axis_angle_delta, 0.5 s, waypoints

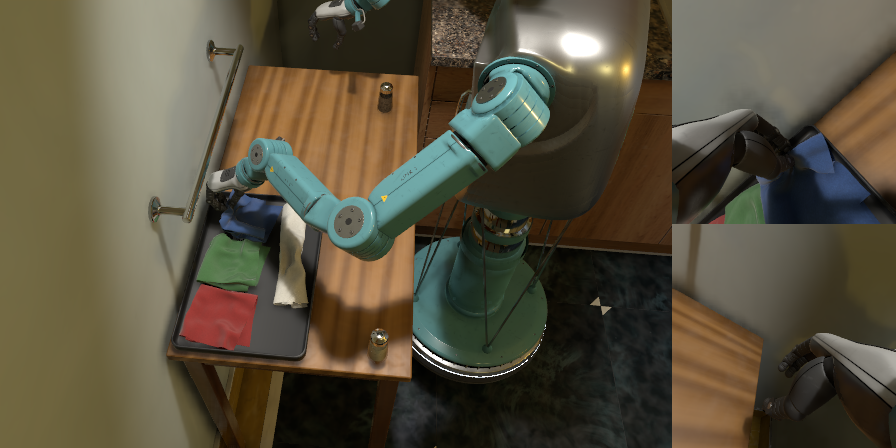R 567 -258 122, 14 -2 -99, 98 -12 14, 45, tips 15 16 124, 21 77 125, 4 77 125. L 594 287 53, 5 1 -100, -97 -24 -5, 0, tips 15 -45 123, 22 -56 125, 4 -55 124. Base. Camera 83 983 1107, 20 -56 -81, -94 -34 0

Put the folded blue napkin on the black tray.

right position: 0.0 0.0 0.0; gripper: 4.5; thumb: 0.0 0.0 0.0; index: 0.0 -0.1 0.0; middle: 0.0 -0.1 0.0
left position: 0.7 0.3 -2.5; rotation: 0.02 -0.07 1.00 5.0; thumb: 0.3 -1.8 -0.9; index: -0.2 1.5 -0.7; middle: 0.1 0.5 -0.2
base: 0.0 0.0 0.0
